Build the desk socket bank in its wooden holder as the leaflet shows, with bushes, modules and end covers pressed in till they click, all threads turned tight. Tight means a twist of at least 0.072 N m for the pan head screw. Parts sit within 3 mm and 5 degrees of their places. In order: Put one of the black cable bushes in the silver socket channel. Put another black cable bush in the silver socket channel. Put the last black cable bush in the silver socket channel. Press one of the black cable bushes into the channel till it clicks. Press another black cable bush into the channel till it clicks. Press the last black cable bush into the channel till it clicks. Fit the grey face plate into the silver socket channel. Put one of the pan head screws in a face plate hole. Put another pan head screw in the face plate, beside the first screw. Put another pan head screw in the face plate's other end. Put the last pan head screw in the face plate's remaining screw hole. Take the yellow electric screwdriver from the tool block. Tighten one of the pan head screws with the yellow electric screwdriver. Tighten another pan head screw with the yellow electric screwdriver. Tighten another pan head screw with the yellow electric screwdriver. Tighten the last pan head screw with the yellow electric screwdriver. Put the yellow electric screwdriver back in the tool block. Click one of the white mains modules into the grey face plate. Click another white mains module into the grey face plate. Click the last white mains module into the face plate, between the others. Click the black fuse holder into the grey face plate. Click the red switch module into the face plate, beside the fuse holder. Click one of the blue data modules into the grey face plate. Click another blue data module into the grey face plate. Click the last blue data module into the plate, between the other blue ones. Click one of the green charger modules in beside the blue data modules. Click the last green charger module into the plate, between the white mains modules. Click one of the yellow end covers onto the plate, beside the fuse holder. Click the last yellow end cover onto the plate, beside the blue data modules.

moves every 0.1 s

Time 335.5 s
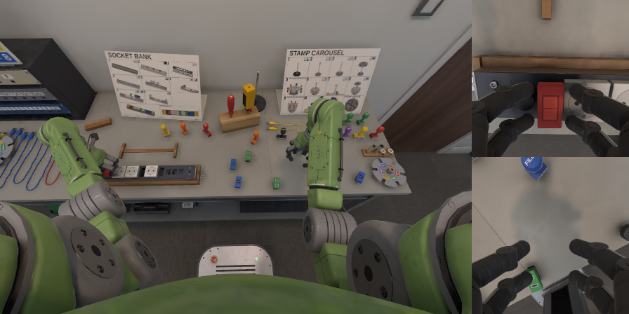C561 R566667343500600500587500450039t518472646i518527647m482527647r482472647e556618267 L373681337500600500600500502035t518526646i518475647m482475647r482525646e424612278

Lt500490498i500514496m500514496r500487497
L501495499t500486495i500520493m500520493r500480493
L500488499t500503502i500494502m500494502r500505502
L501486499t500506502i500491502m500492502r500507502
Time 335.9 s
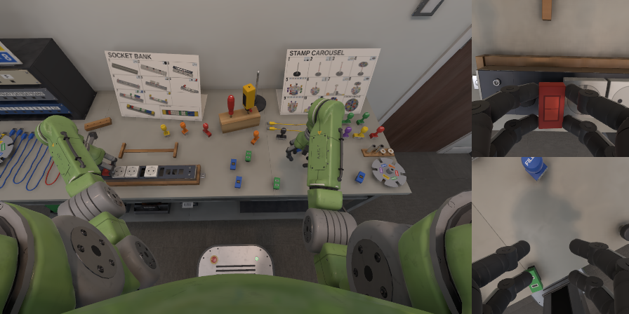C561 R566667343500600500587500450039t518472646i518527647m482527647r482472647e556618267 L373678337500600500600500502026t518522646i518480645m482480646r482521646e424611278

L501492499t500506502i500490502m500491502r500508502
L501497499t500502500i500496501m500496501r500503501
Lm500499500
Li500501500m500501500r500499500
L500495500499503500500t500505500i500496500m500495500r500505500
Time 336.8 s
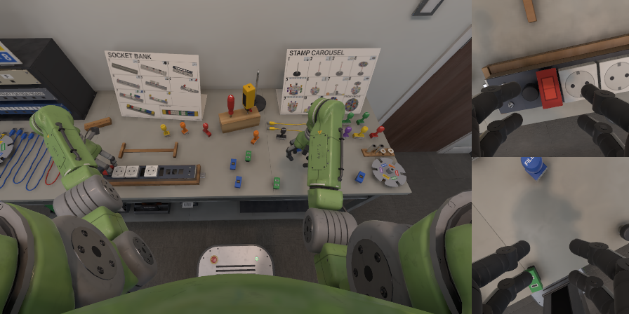C561 R566667343500600500587500450039t518472646i518527647m482527647r482472647e555617267 L373672337500600493596498472062t518539647i518462647m482462647r482539647e423608281

L497495503493533497500
L496497504493533496500
L496499505493533495500
L496499505493533494500
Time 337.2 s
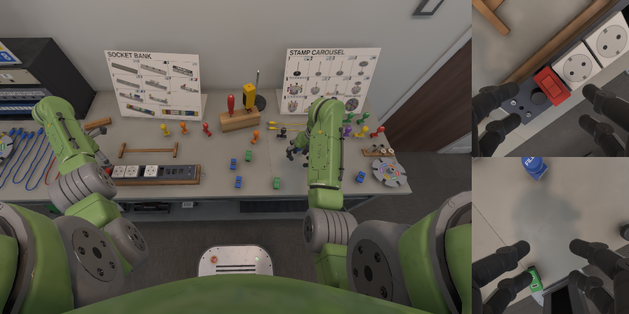C561 R566667343500600500587500450039t518472646i518527647m482527647r482472647e556617267 L371672339501599483572487431063t518540647i518460647m482461647r482540647e419605288

L496499504493533494500
L497499504493532493500
L497500504493532492500
L497501504493532491500
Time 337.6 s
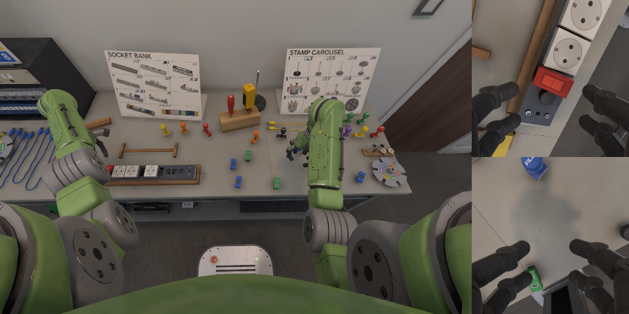C561 R566667343500600500587500450039t518472646i518527647m482527647r482472647e556617267 L370672341501596472531473409063t518540647i518460647m482461647r482540647e415602296

L498503503493532490500
L499503502495525492500
L500501500498513496500
hold
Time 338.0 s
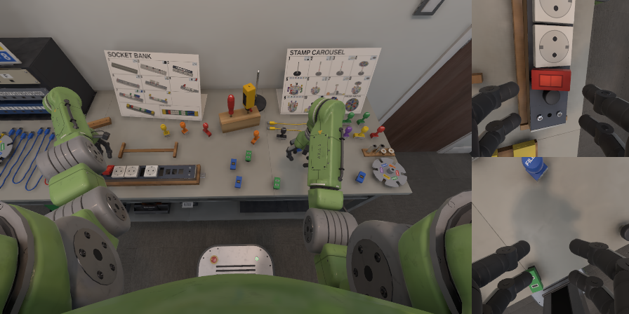C561 R566667342500600500587500450039t518472646i518527647m482527647r482472647e556617266 L369673341501594465501465406063t518540647i518460647m482461647r482540647e413599301

hold
hold
hold
L501508496499500501500
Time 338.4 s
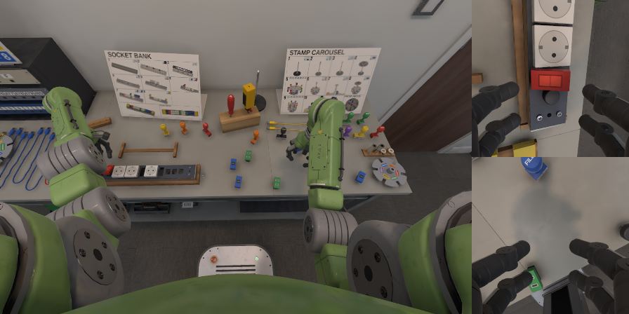C561 R566667343500600500587500450039t518472646i518527647m482527647r482472647e556617267 L369673341501594466501466406063t518540647i518460647m482461647r482540647e413599301

L501516493
L501519492
L501516493
L501509495
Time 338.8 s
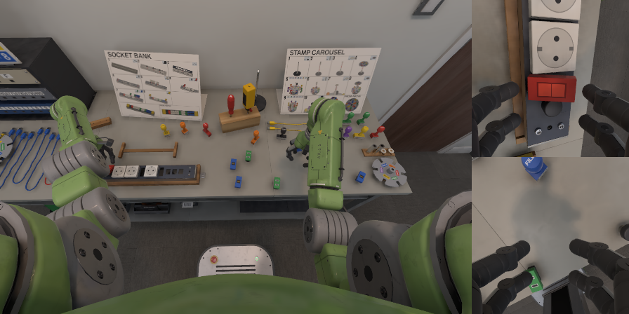C561 R566667342500600500587500450039t518472646i518527647m482527647r482472647e556617267 L369681339501594465501465406063t518540647i518460647m482461647r482540647e413602300

hold
hold
hold
L501499499499500500500
hold
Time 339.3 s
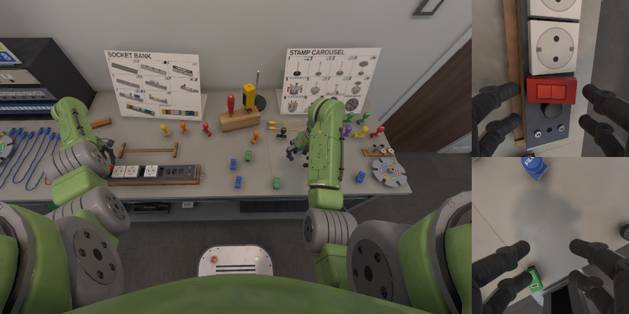C561 R566667343500600500587500450039t518472646i518527647m482527647r482472647e556617267 L369681339501593464501464407063t518540647i518460647m482461647r482540647e413603300

Lt500495500i500505500m500505500r500495500
L501499498
Lt500495500i500505500m500505500r500495500
Lt500495500i500505500m500505500r500494500
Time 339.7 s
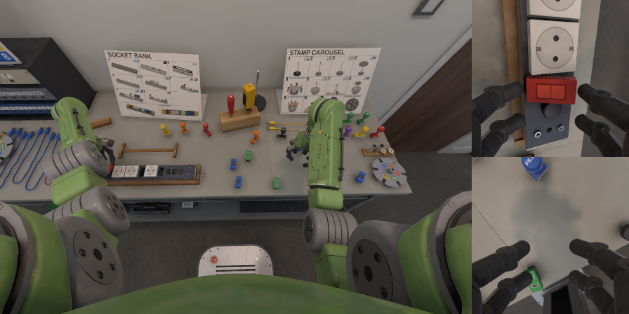C561 R566667343500600500587500450039t518472646i518527647m482527647r482472647e556617267 L369681338501593464501464407053t518534647i518465647m482465647r482535647e413602301

Li500506499m500506499r500494499
Lt500483496i500525493m500525493r500475493
Lt500495499i500507499m500507499r500493498
Lt500489497i500514497m500512497r500489497
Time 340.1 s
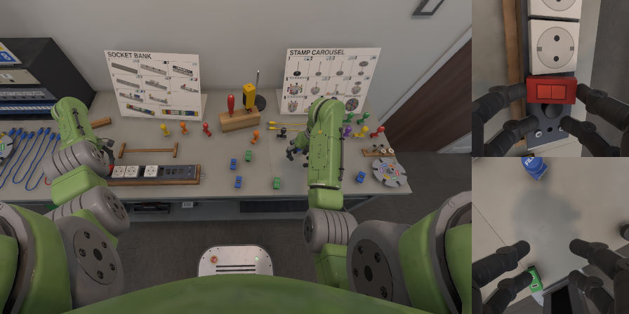C561 R566667342500600500587500450039t518472646i518527647m482527647r482472647e556617267 L369681338501593464501464407045t518531647i518470646m482480644r482519644e412602301

hold
Lt500492498i500510498m500501500r500499500
Lt500495499i500507499m500495502r500505502
Lt500496499i500505499m500492502r500508502
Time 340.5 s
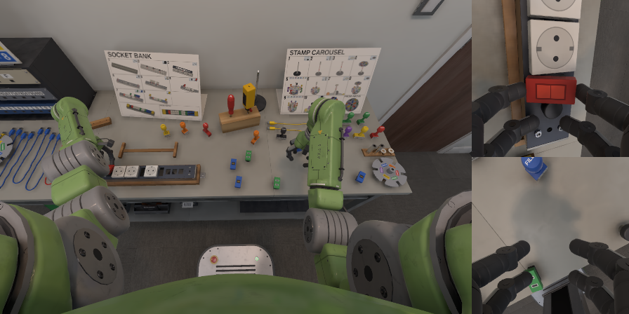C561 R566667343500600500587500450039t518472646i518527647m482527647r482472647e556617267 L369681338501593464501464407045t518530646i518470646m482480645r482519644e412602301

Lt500497500i500504500m500492502r500507502
Lt500498500i500503499m500494501r500506501
Lt500498500i500502500m500496501
Lt500499499m500497500r500503500
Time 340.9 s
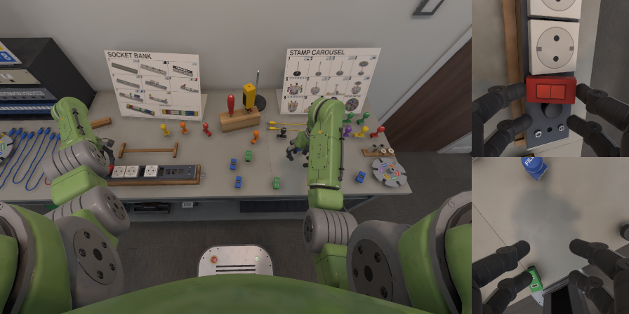C561 R566667343500600500587500450039t518472646i518527647m482527647r482472647e556617267 L369681338501593464501464407047t518531647i518469647m482473646r482526646e412602301

L501498499t500499500i500501500r500503501
L501497500m500498501
L501495500t500497500i500504499m500501500r500499500
L502494500t500494499i500507498m500505499r500495499
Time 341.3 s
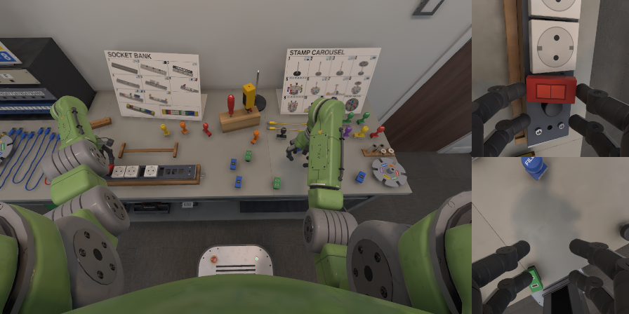C561 R566667343500600500587500450039t518472646i518527647m482527647r482472647e556617267 L369680339500593464501464407046t518531647i518469647m482472646r482527646e412602301

L502494500t500496499i500506499m500503499r500496499
L501494501t500495499m500502500
L501493501t500496499i500504499m500499500r500501500
L501493501t500497500i500504500
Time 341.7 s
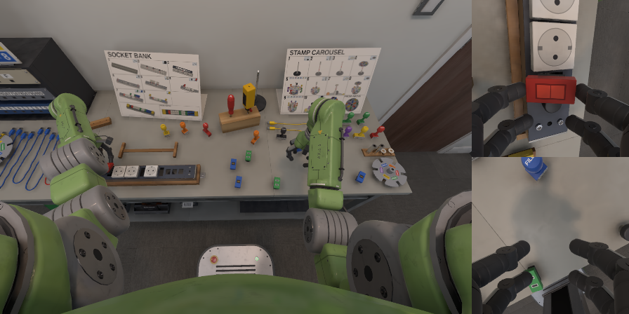C561 R566667343500600500587500450039t518472646i518527647m482527647r482472647e556617267 L369678340501593464501464407046t518531647i518469646m482474646r482525646e412601301

L501493501i500503500m500498501r500502501
L501494501t500498500
Lr500502500
Lm500499500r500501500
L501498498
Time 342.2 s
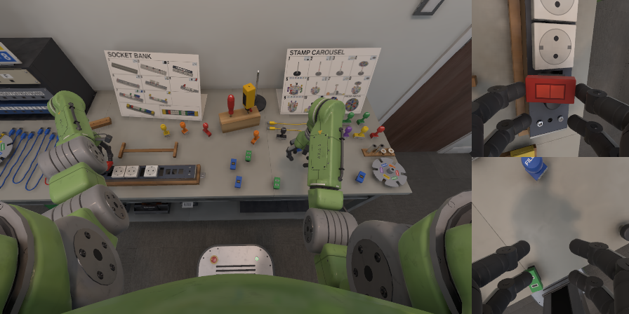C561 R566667343500600500587500450039t518472646i518527647m482527647r482472647e556617267 L369677340501593464501464407046t518531647i518468647m482472647r482527646e412600302

Li500503499
hold
hold
L501499497505499500500i500503500
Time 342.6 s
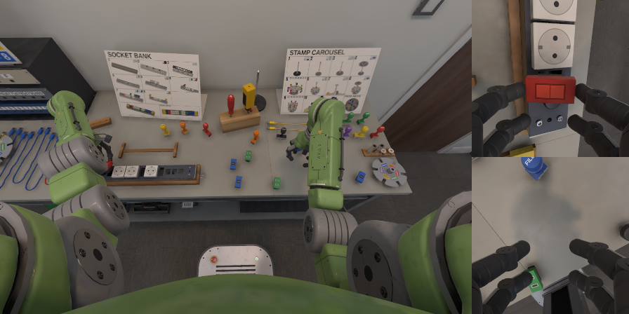C561 R566667343500600500587500450039t518472646i518527647m482527647r482472647e556617267 L369676340501593464501464407046t518531647i518468647m482472647r482527646e412600302

L501499495509499501500e509520479
L502499493511500501500e511525475
L502498493511500500500
L501498494511500500500
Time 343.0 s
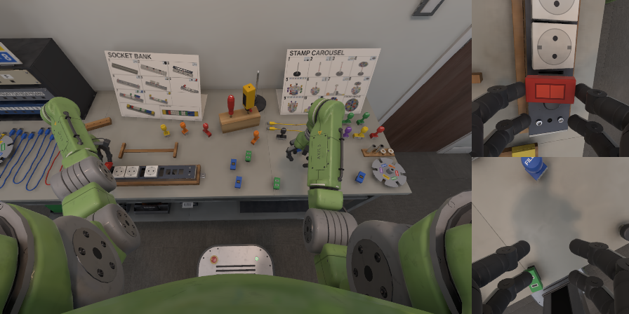C561 R566667343500600500587500450039t518472646i518527647m482527647r482472647e556617267 L369677339500597478502478403047t518531647i518468647m482472647r482527646e416609292

L501499494511500501500
L501499494511500501500
L501499494511500500500
L500499494511500500500
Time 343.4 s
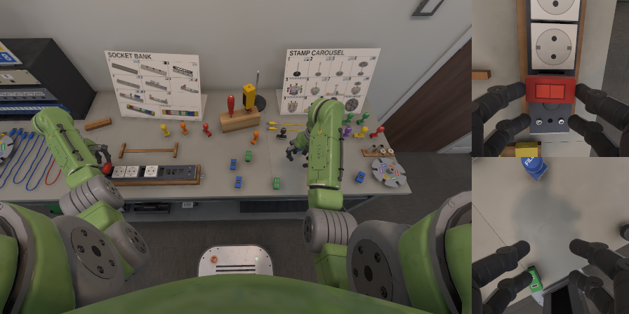C561 R566667343500600500587500450039t518472646i518527647m482527647r482472647e556617267 L369677337499600494502494400047t518531647i518468647m482472647r482527646e420615283

L501500494510500500500
L501501496507500500500
L501503498
hold
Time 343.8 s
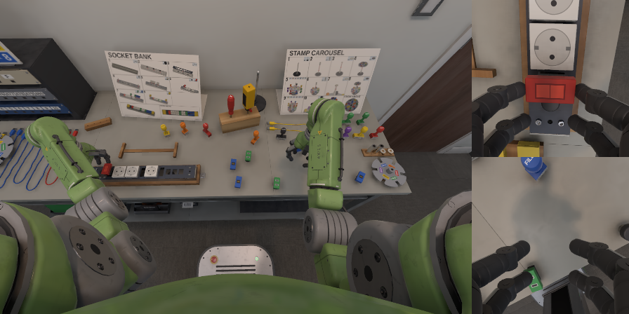C561 R566667343500600500587500450039t518472646i518527647m482527647r482472647e555617267 L369678336499600504502504400047t518531647i518468647m482472647r482527646e422619278

hold
hold
hold
hold
hold
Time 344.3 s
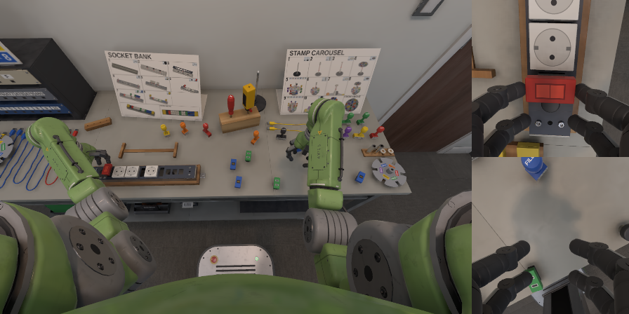C561 R566667343500600500587500450039t518472646i518527647m482527647r482472647e556617267 L369678336499600504502504400047t518531647i518468647m482472647r482527646e422619278

L500501499
L500503499
L501505499
L501505498
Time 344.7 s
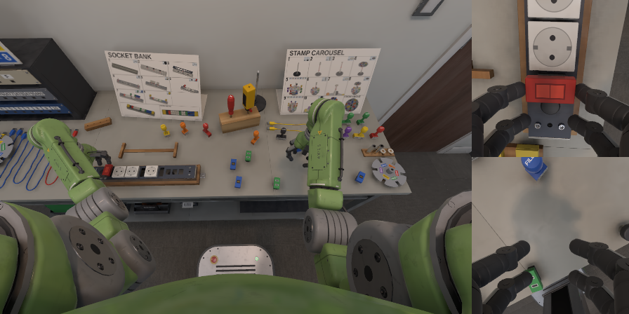C561 R566667343500600500587500450039t518472646i518527647m482527647r482472647e556617267 L369680336499600503502504400047t518531647i518468647m482472647r482527646e422619278

L501506498
L501505499
L501503499
hold
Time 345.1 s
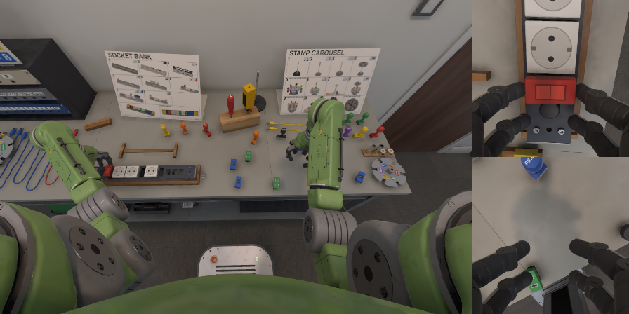C561 R566667343500600500587500450039t518472646i518527647m482527647r482472647e555617267 L369681336499600504502504400046t518531647i518468647m482472647r482527646e422620278

hold
Lt500499500i500502500
Li500501500
Lt500501500i500499500
Lt500501500m500498500r500502500
Lt500502500i500498500m500497500r500503500
Lt500503500i500497500m500496500r500504500
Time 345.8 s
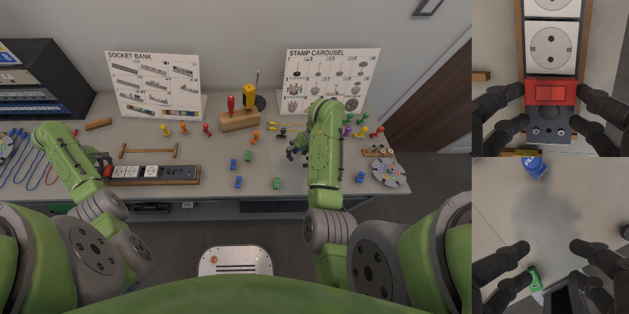C561 R566667343500600500587500450039t518472646i518527647m482527647r482472647e556617267 L369682336499600504502504400050t518532647i518467647m482470647r482529646e422620277

Lt500506500i500494500m500493500r500507500
Lt500504500i500496500r500507500
Li500498500
hold
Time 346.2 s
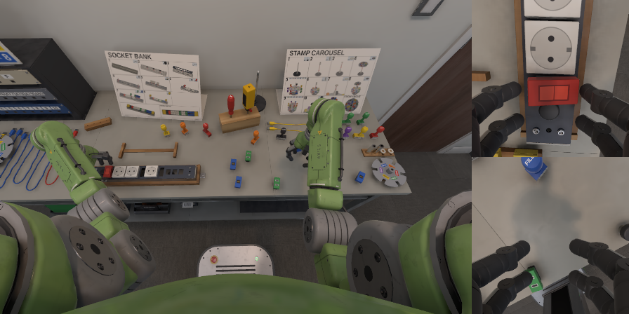C561 R566667343500600500587500450039t518472646i518527647m482527647r482472647e556617267 L369682336499600504502504400058t518537647i518463647m482464646r482536646e422620277

hold
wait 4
L501495499
L501491499
L500488500
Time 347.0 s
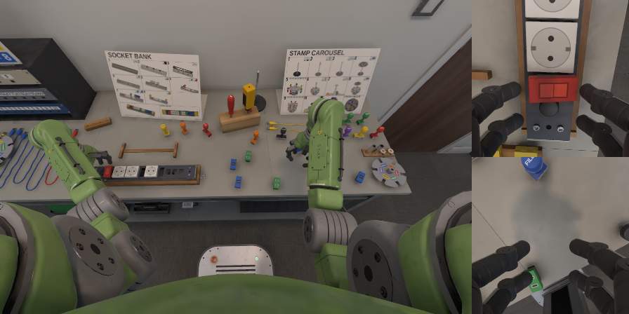C561 R566667343500600500587500450039t518472646i518527647m482527647r482472647e556617267 L369680336499600504502504400058t518537647i518463647m482464646r482536646e423620277

L500489500
L501493499
L501497499
hold
hold
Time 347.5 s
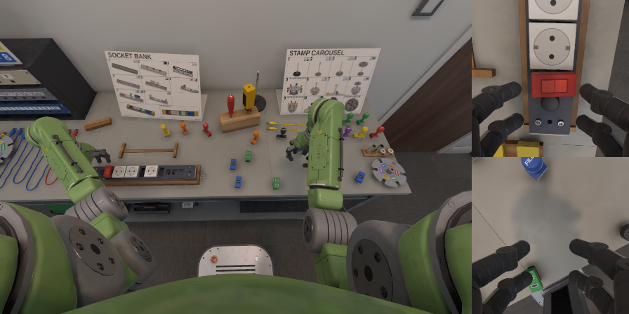C561 R566667343500600500587500450039t518472646i518527647m482527647r482472647e556617267 L369677336499600504502504400058t518537647i518463647m482464646r482536646e422619278

L501498499500500501500t500497499i500503499m500503500r500497500
L501497499500500502500t500491499i500509499m500508500r500492500
L501497500499500502500t500488500i500512500m500512500r500488500
L501498500499500502500t500489500i500512500m500512500r500488500
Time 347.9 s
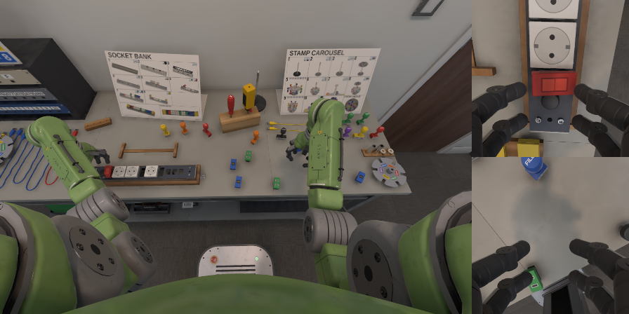C561 R566667343500600500587500450039t518472646i518527647m482527647r482472647e556617267 L369677336497600503502503400043t518529646i518470646m482470647r482530646e423619278

L502498500499500502500t500489500i500512500m500512500r500488500
L502498499499500503500
L501498499499500503500t500490497i500514496m500515495r500486496
L501498499499500502500t500499500i500501500m500502500r500499500
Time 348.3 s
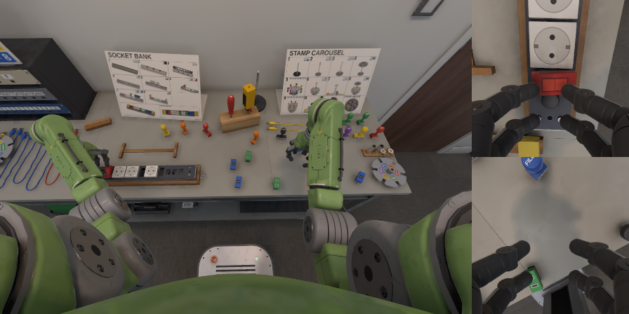C561 R566667343500600500587500450039t518472646i518527647m482527647r482472647e556617267 L369676336494600501502502400017t518516646i518483646m482484646r482516646e424619278

L501497500499500502500t500499500i500502500m500502500r500498500
L501497499499500502500t500485494i500521491m500520491r500480491
Lt500500501i500500501m500500501r500500501
L501500499t500494498i500509497m500509497r500491497
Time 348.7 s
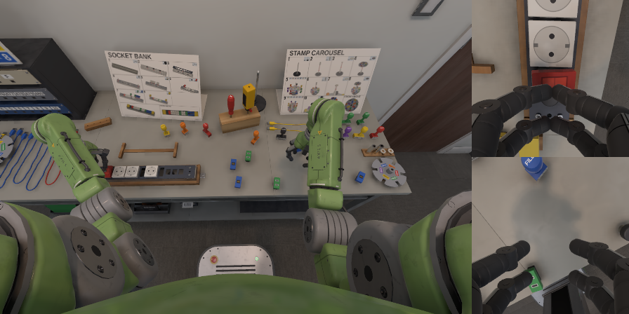C561 R566667343500600500587500450039t518472646i518527647m482527647r482472647e555617267 L369676336491600500502500400000t518508643i518494642m482494643r482507643e425619278

L501506500t500507503i500491504m500491504r500508504
L500511500
L500514499
L501515498i500495502m500497501
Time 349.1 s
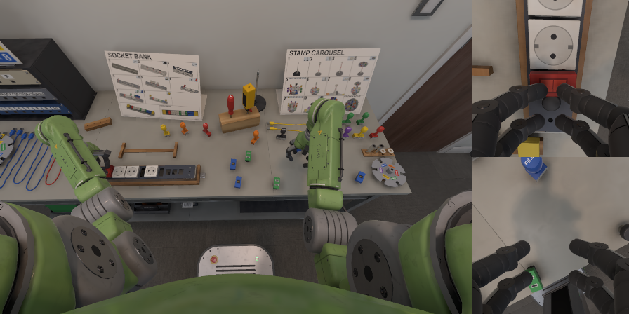C561 R566667343500600500587500450039t518472646i518527647m482527647r482472647e555617267 L369679337491600500502500400009t518513646i518489645m482486646r482514646e424620278

L501516498500500501500t500502501i500495502
L501520498i500493503
L501519498t500502502i500492504
hold
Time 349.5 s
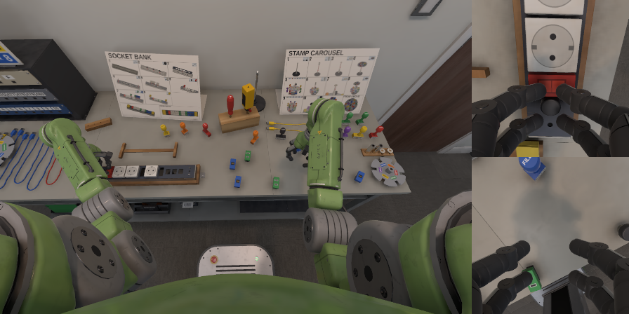C561 R565668343500600500587500450039t518472646i518527647m482527647r482472647e554618269 L367681338491600501502501400009t518513645i518488645m482485647r482515647e423621280

Lt500500501i500502500m500506498r500494498
Lt500495498i500511496m500514494r500486494
R501499501 L502514498t500493497i500514495m500516493r500484493
R515498499 L502505498t500502501i500502499m500501499r500499499
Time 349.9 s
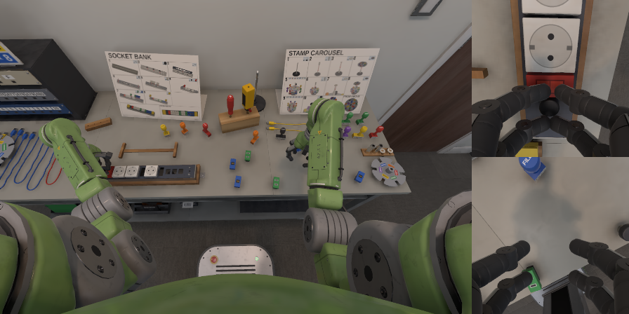C561 R566667343500600500587500450039t518472646i518527647m482527647r482472647e555617268 L368682337491600500502500400000t518510642i518495642m482494643r482506643e423621279

R531497496500501500500 L502491501500500500500t500522505i500475505m500477504r500523504
R547496494500502500500 L506475499500500499500t500534504i500461504m500463503r500537503
R557495492500502500500 L512462494501501497500t500529501i500466502m500466502r500534502
R563496490500502500500 L523466487501502495500
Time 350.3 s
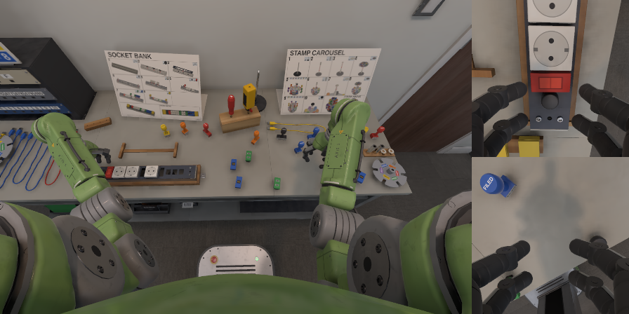C561 R584666340500600500586500449039t518472646i518527647m482527647r482472647e561616267 L371673335494600500501500400061t518540647i518463647m482463647r482537647e426618276

R563499489500502499500 L528477484500503494500
R562502490500502499500 L520489488499502495500i500497500
R561505491500502499500
R560507492500502499500 L501500500
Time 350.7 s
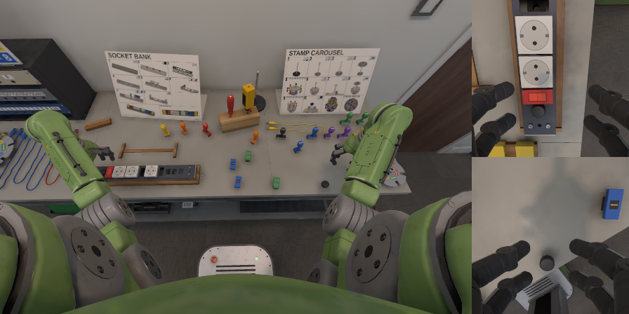C561 R609667337499600500584501446039t518472646i518527647m482527647r482472647e569614273 L378667332499600500498500400074t518545646i518455646m482455647r482545647e428617274

R558511493500502499500
R552522493500502499500 L500499499
R543533493500502498500
R529537494501502498500
